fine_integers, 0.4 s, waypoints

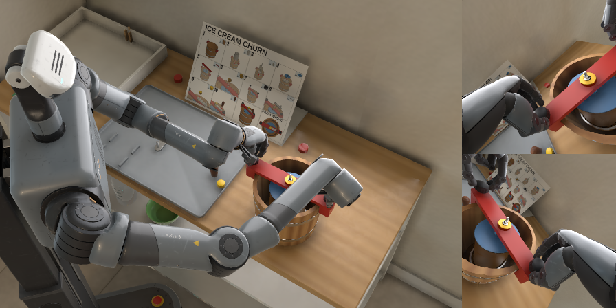R 702 -47 236, -1 0 -100, 40 92 0, 24, tips 16 26 124, 25 67 124, 6 66 124, -13 40 64. L 533 133 244, 1 1 -100, -80 -61 -1, 25, tips 18 -25 123, 25 -66 124, 6 -67 124, -13 -40 64. Base. Camera 261 -833 1572, 12 59 -79, 97 -23 -2
70180,-4721,23602,-6399,-30638,25,2427,1635,2563,12357,2533,6685,12435,560,6595,12426,-1317,4031,6388,53335,13300,24441,-28069,13901,-42,2467,1779,-2502,12328,2523,-6558,12371,560,-6680,12422,-1315,-4020,6423,0,0,0

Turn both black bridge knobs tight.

70312,-4561,23694,-15490,-27215,-16,927,1794,3698,12111,2533,6240,12349,560,6173,12255,-1320,4033,5966,53284,13379,24274,-22602,21721,59,884,1703,-3267,12179,2524,-6275,12274,560,-6315,12269,-1317,-4011,5999,1,0,0
